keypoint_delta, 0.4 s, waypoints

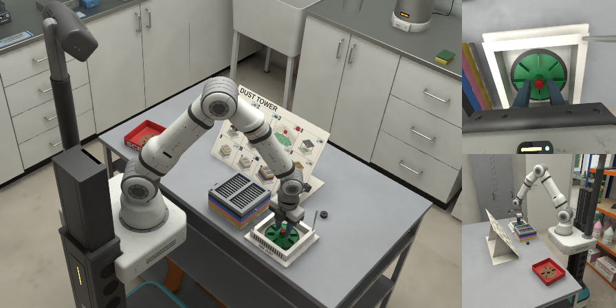R 252 1384 1245, 0 100 0, 74 0 -68, 30. Base. Camera 2283, 4 65 76, 100 -6 0

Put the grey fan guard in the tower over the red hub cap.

R475452523504499497497499503 B500500500
